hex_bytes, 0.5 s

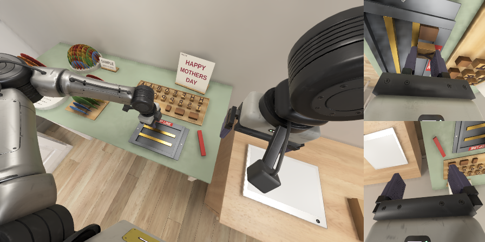R 145 249 94, 0 100 0, -93 0 36, 94. L -137 517 273, 0 100 0, 34 0 94, 31. Camera 567, 0 88 47, 100 0 0

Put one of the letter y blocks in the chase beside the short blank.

8008008008008008000008418068D3800800800821
